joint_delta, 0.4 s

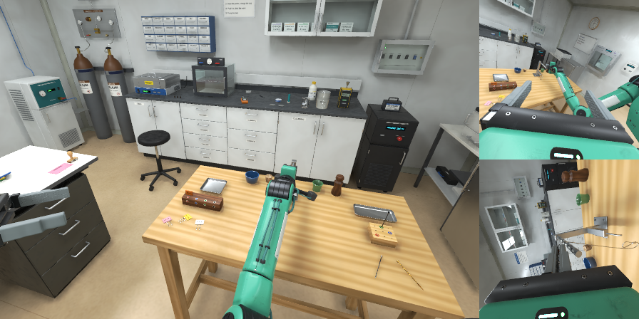R joints 39 -14 46 94 -43 -35 92, 691 -588 208, 59 -76 -26, -19 18 -97, 4. L joints 47 37 -29 108 -65 59 -29, 572 82 424, 5 -99 -11, -98 -8 20, 110. Torso joints 747. Camera 135 -43 704, 76 -42 -50, -49 -87 0

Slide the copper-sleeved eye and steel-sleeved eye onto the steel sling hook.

R494511500506521493488496
